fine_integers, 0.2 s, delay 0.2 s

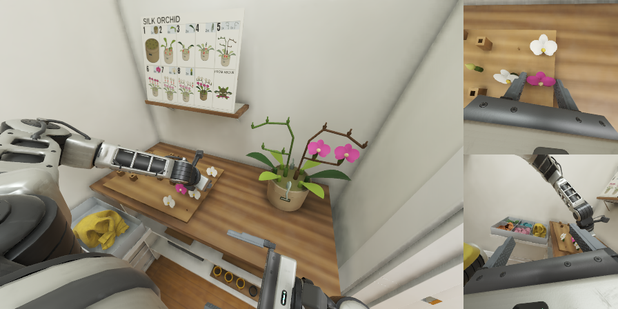R 201 125 179, -24 97 2, 89 21 42, 110. L 440 409 51, 58 21 -79, 7 -98 -21, 56. Base. Head 33 35. Camera 114 49 522, 68 45 -57, 55 -83 0
20106,12512,17936,-7546,-15572,-13552,11000,43961,40900,5085,-27828,-39,-8949,5618,0,0,0,5844,6106

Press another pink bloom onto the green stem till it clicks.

20105,12507,17939,-7541,-15573,-13553,11000,44318,41023,4518,-27828,-45,-8963,5618,-10,0,0,5852,6106
